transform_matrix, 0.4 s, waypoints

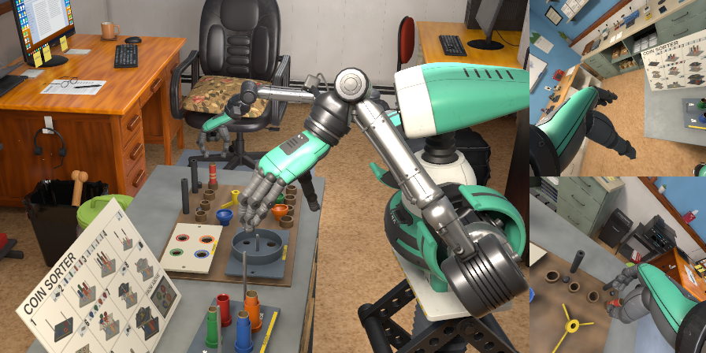R 495 -591 159, -1 1 -100, 96 -28 -1, 35, tips 15 22 124, 24 72 125, 6 72 125, -10 40 66, -21 39 59. L 424 331 481, 0 -1 -100, -96 -26 0, 96, tips 15 12 123, 21 -106 124, 4 -106 125, -13 -107 122, -28 -104 102. Base. Camera 548 1185 977, -10 -89 -45, -99 11 1
right matrix: 0.276 0.961 -0.008 0.495 0.961 -0.276 0.012 -0.591 0.010 -0.011 -1.000 0.159; gripper: 0.035; thumb: 0.015 0.022 0.124; index: 0.024 0.072 0.125; middle: 0.006 0.072 0.125; ring: -0.010 0.040 0.066; little: -0.021 0.039 0.059
left matrix: 0.263 -0.965 0.003 0.424 -0.965 -0.263 -0.007 0.331 0.007 -0.001 -1.000 0.481; gripper: 0.096; thumb: 0.015 0.012 0.123; index: 0.021 -0.106 0.124; middle: 0.004 -0.106 0.125; ring: -0.013 -0.107 0.122; little: -0.028 -0.104 0.102
base: 0.000 0.000 0.000

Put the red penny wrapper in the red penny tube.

right matrix: 0.288 0.958 -0.004 0.500 0.958 -0.288 0.003 -0.649 0.002 -0.005 -1.000 0.128; thumb: 0.015 0.021 0.124
left matrix: 0.263 -0.965 0.002 0.425 -0.965 -0.263 -0.007 0.331 0.007 0.000 -1.000 0.480
